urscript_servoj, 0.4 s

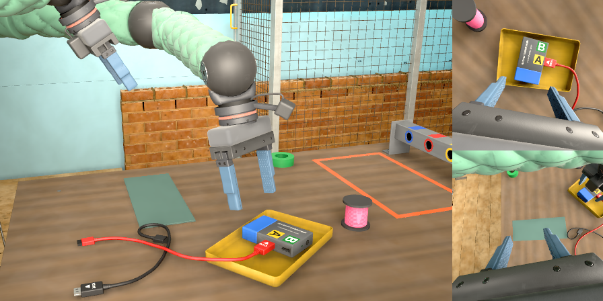R joints 91 45 -81 120 -101 71 -149, 727 -59 237, 36 37 -86, 72 -70 0, 61. L joints 88 5 -93 58 81 -74 34, 1004 -138 76, 23 -8 -97, -35 -94 0, 82. Torso joints 641. Camera 1228 -875 403, -33 89 -31, 94 34 0
servoj([1.5822, 0.7896, -1.4139, 2.0991, -1.7665, 1.2414, -2.5986]) # right
rq_move(114) # right
servoj([1.5348, 0.0931, -1.6150, 1.0115, 1.4203, -1.2988, 0.5857]) # left
rq_move(66) # left
set_torso([0.641])

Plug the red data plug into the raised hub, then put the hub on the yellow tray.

servoj([1.5820, 0.7900, -1.4137, 2.0975, -1.7653, 1.2410, -2.6006]) # right
servoj([1.5882, 0.1518, -1.6029, 1.1360, 1.4447, -1.3499, 0.6449]) # left
